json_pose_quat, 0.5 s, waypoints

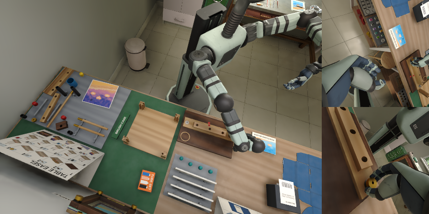R 511 -234 47, 0 0 -100, -89 46 0, 21, tips 13 22 104, 20 55 105, 5 55 104, -8 34 54. L 475 140 244, -32 -91 -28, -39 -14 91, 20, tips 12 -23 105, 18 -55 105, 4 -55 105, -10 -56 102. Base. Camera 439 -750 962, -33 26 -91, 57 82 3
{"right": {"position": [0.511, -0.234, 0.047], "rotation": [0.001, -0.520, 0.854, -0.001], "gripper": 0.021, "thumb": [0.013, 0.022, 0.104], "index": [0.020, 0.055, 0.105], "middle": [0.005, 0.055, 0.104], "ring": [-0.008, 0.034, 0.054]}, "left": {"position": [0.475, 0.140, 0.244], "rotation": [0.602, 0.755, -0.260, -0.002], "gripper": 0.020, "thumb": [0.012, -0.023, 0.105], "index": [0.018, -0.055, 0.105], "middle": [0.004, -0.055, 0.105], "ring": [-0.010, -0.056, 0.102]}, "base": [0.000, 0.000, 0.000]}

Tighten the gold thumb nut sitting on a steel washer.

{"right": {"position": [0.511, -0.232, 0.047], "rotation": [-0.002, -0.174, 0.985, 0.000], "gripper": 0.006, "thumb": [0.014, 0.030, 0.102], "index": [0.020, 0.052, 0.104], "middle": [0.005, 0.052, 0.103], "ring": [-0.008, 0.034, 0.050]}, "left": {"position": [0.474, 0.139, 0.244], "gripper": 0.019, "index": [0.018, -0.056, 0.105], "middle": [0.003, -0.055, 0.105]}}
